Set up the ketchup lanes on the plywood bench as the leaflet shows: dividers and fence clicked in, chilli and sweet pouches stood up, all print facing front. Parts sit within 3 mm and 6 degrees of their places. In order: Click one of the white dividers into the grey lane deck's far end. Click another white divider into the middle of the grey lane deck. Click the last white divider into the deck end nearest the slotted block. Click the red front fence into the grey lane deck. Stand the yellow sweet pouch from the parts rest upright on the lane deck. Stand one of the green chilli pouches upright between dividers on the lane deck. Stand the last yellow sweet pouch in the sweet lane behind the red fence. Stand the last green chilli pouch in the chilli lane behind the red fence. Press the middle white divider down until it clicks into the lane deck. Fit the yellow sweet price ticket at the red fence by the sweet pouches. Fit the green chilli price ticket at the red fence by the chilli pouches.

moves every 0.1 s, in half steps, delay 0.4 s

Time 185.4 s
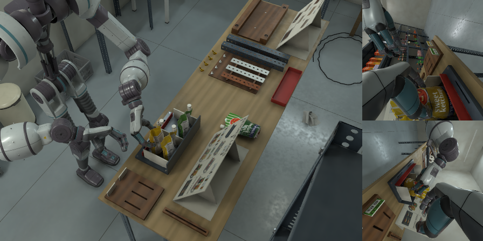C554 R431826448567552447563499577034t521531653i530585654m505585654e271791425 L466850479568569475530505595056t522487655i530411657m505410657e436846624

hold
L501496502
L501492502
L501490502
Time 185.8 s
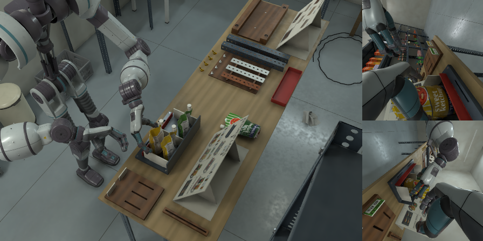C554 R431826448567552447563499577034t521531653i530585654m505585654e271791425 L466850480568569475530505595119t521515651i530370653m506369654e436846624

L500490500
L500492500
L500490500
L500492500
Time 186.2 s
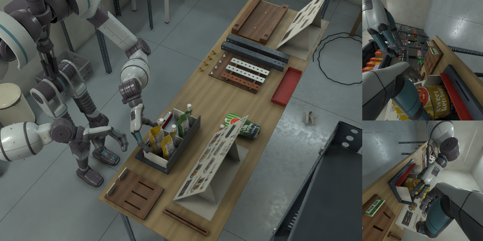C554 R431826448567552447563499577034t521531653i530585654m505585654e271791425 L466849480568569475530505595119t521514652i530370653m505369654e437846625

L502492499
hold
L500496500
hold
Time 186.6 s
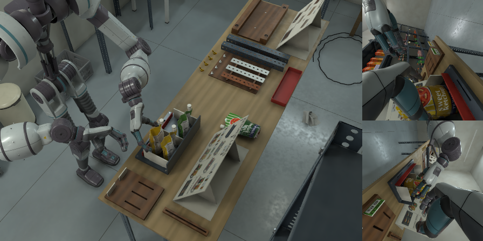C554 R431826448567552447563499577034t521531653i530585654m505585654e271791425 L466847480568569475530505595119t521514652i530370653m505369654e437845624

hold
hold
hold
hold
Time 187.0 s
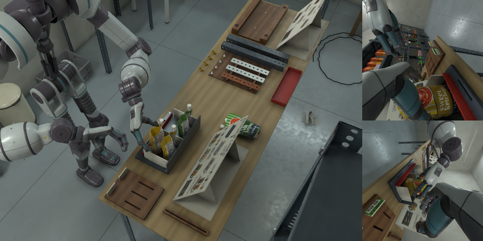C554 R431826448567552447563499577034t521531653i530585654m505585654e271791425 L466846480568569475530505595119t521514652i530370653m505369654e438845624

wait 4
L492492502
L485484506
L475476509
L472472511
L469470511
L474472510
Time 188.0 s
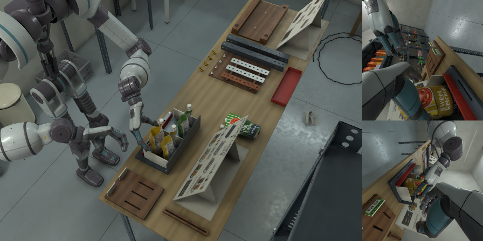C554 R431826448567552447563499577034t521531653i530585654m505585654e271791425 L465846480568569475530505595119t521514652i530370653m505369654e438845624

L481482506
L490490503
hold
hold
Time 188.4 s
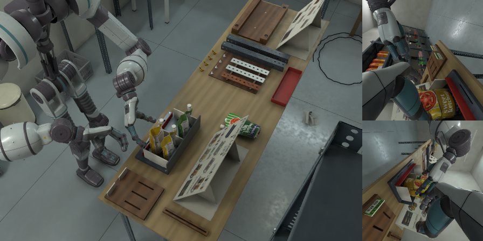C554 R431826448567552447563499577034t521531653i530585654m505585654e271791425 L459839483568569474531505595119t521514652i530370653m505369654e438845624

hold
L491480508
L487462521
L501460550500502500500
L527474579
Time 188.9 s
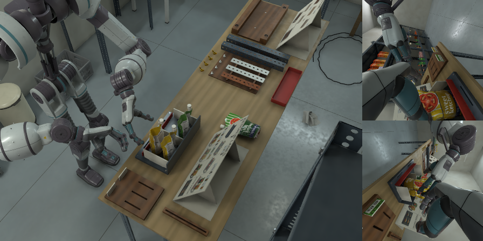C554 R431826448567552447563499577034t521531653i530585654m505585654e271791425 L457838484568569475530505595119t521514652i530370653m505369654e437845623

L549488597500502500500
L558498601500504500500
L559504600
L559502600500502500500
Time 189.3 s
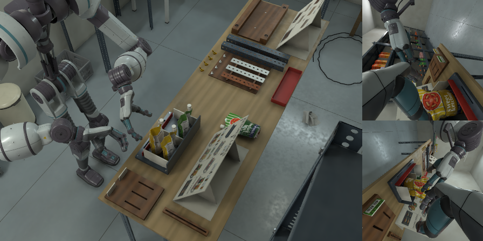C554 R431826447567552447563499577034t521531653i530585654m505585654e271791425 L456832488568569474531505595119t522514652i530370653m505369654e439844626

L558502598
L557502599500502500500e500438620
L558502598e496430618
L562504596501502502500e494420614
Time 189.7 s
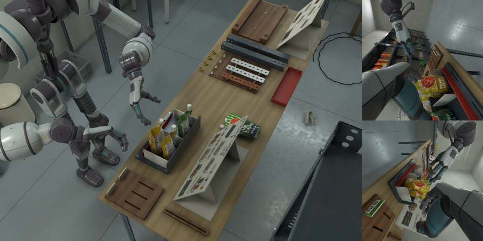C554 R431826448567552447563499578034t521531653i530585654m505585654e271791425 L466830508567569473533505594119t522514652i530370653m505369654e443836650

L571502588502504499500e498412600
L581508578502504499500
L595512554500504500500
L606512529500504500500
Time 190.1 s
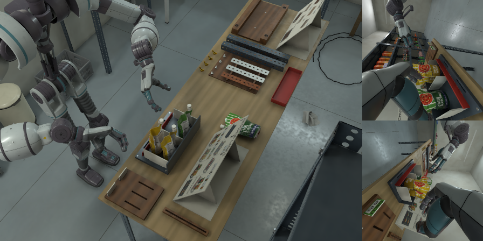C554 R431826448567552447563499578034t521531653i530585654m505585654e271791425 L478831528567569471535505594119t522514652i530370653m505369654e443824675

L610514504500504500500
L611514485500504500500
L609514470500504500500
L605514463502504499500
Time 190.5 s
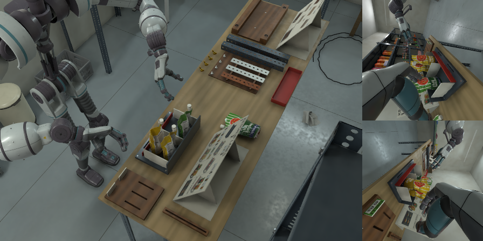C554 R431826448567552447563499578034t521531653i530585654m505585654e271791425 L491831543567568470537504593119t522514652i530370653m505369654e444807692

L604514461502504499500
L604516461502504499500
L605514463499504498500
L605516463499504498500
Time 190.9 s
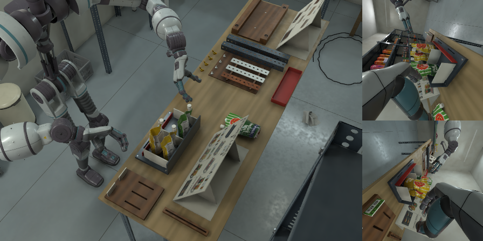C554 R431826448566552446563499577034t521531653i530585654m505585654e271791425 L517834542565569468540505591119t522514652i530370653m505369654e451804686

L605514463499504498500
L604516461502504499500
L604516461
L603524462501502497500
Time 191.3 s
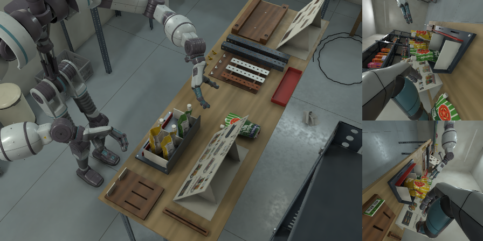C554 R431826448566552446563499577034t521531653i530585654m505585654e271791425 L538837534564569466543504590119t522514652i530370653m505369654e459807670

L589544467501502497500
L572566473
L543568482502500499500
L523554492
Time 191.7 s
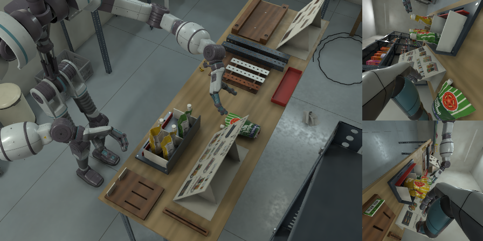C554 R431826448566552446563499577034t521531653i530585654m505585654e271791425 L560841526563569463546505588119t522514652i530370653m505369654e466808651

L506532499
L500518500
hold
hold
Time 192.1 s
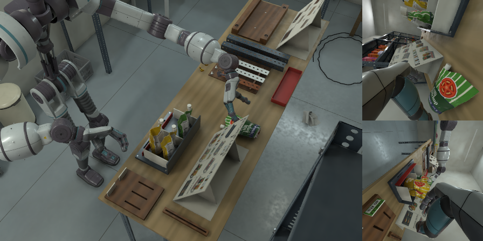C554 R431826448566552446563499577034t521531653i530585654m505585654e271791425 L575850521562568462548505588119t522514652i530370653m505369654e469810632

hold
L508514491
L516528479
L523544468
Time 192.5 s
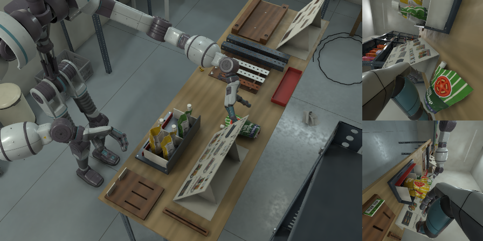C554 R431826448567552447563499577034t521531653i530585654m505585654e271791425 L576856520563568463548504588119t522514652i530370653m505369654e469811629

L526554464500502500500
L519556473
L508550486501500502500
L502540499
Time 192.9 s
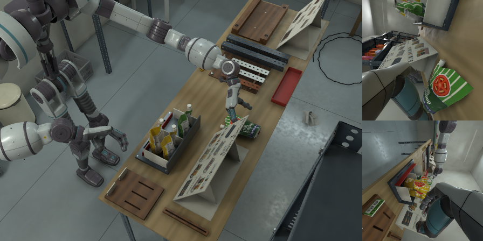C554 R431826448566552446563499577034t521531653i530585654m505585654e271791425 L578859519563568462548504588119t522514652i530370653m505369654e469811625

L500526500
L499516503
L500508500
hold
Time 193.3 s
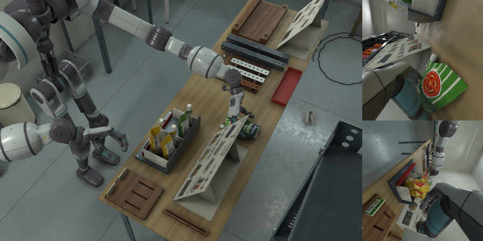C554 R431826447566552447563499577034t521531653i530585654m505585654e271791425 L581871513562569462549505587119t522514652i530370653m505369654e469810611

hold
L500498500t500494501i501504501m500501500
L501496502t500491501i500507501m500505500
L501498502t500489501i500510501m500508500
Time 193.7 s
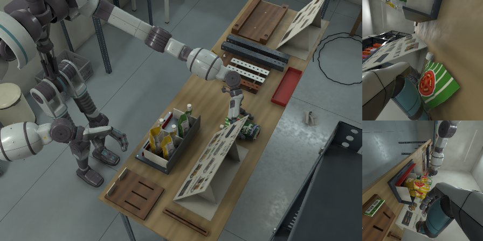C554 R431826448567552447563499577034t521531653i530585654m505585654e271791425 L581874514562569462549505587119t522514652i529370653m505369654e468811608

L500502500t500489500i500511500m500511500
L500504500t500489500i500513500m500511500
Lt499489500i500513500m500511500
Lt500488500i500500501m500511500
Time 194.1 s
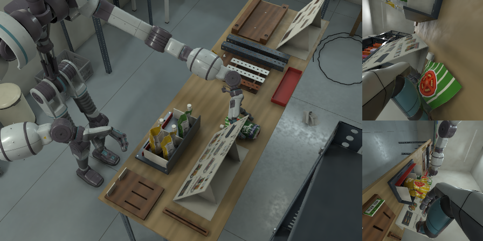C554 R431826448567552447563499577034t521531653i530585654m505585654e271791425 L582873513562569462549505587114t522507653i530374654m505372654e469811608

Lt500497500m500512500
Lm500512501
Lt500497500i501502500m500502500
Lt501482501i500511502m500502500
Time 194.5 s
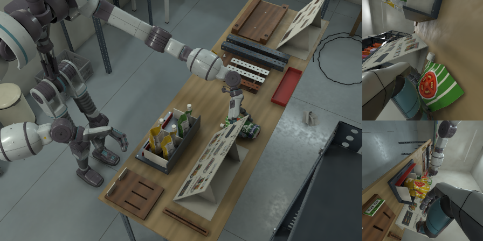C554 R431826448567552447563499577034t521531653i530585654m505585654e271791425 L582874513562569462548505587093t521497653i529384654m506385654e469811608

Lt502468499i500520502m500506499
Lt502459495i500526501m501512498
Lt502465494i500524499m501513498
Lt502471493i500522498m500515498
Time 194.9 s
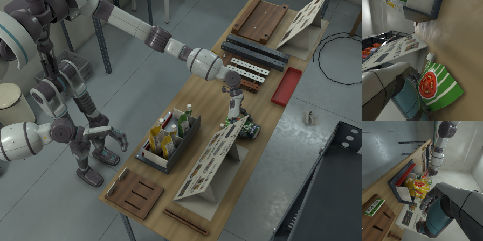C554 R431826448567552447563499577034t521531653i530585654m505585654e271791425 L581874513562569462549505587092t521497652i529380654m506391655e469811608

Lt503473493i500522497m500516498
Lt503473493i500522497m500517498
Lt504473493i500521497m500516498
Lm500515498
